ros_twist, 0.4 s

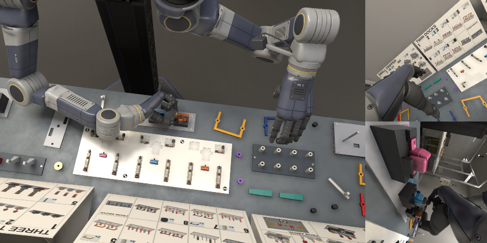R 239 231 52, 5 88 -47, -100 5 0, 12, tips 17 28 107, 17 64 108, 6 45 62, -10 42 56, -22 42 51. L 309 480 281, 0 0 -100, -100 0 0, 96, tips 15 12 123, 21 -106 124, 4 -106 125, -13 -107 122, -28 -104 102. Base. Camera 628 273 1006, -36 -2 -93, -12 99 2

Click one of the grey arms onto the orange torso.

right_twist: {linear: {x: 0.001, y: -0.001, z: -0.004}, angular: {x: 0.00, y: 0.00, z: 0.00}}
right_gripper: {position: 0.017}
right_thumb: {thumb_x: -0.001, thumb_y: -0.025, thumb_z: 0.007}
right_index: {index_x: -0.004, index_y: 0.027, index_z: 0.007}
right_middle: {middle_x: 0.000, middle_y: 0.000, middle_z: 0.000}
right_ring: {ring_x: 0.000, ring_y: 0.000, ring_z: 0.000}
right_little: {little_x: 0.000, little_y: 0.000, little_z: 0.000}
left_twist: {linear: {x: 0.000, y: 0.000, z: 0.000}, angular: {x: 0.00, y: 0.00, z: 0.00}}
left_gripper: {position: 0.096}
left_thumb: {thumb_x: 0.000, thumb_y: 0.000, thumb_z: 0.000}
left_index: {index_x: 0.000, index_y: 0.000, index_z: 0.000}
left_middle: {middle_x: 0.000, middle_y: 0.000, middle_z: 0.000}
left_ring: {ring_x: 0.000, ring_y: 0.000, ring_z: 0.000}
left_little: {little_x: 0.000, little_y: 0.000, little_z: 0.000}
cmd_vel: {linear: {x: 0.000, y: 0.000}, angular: {z: 0.000}}
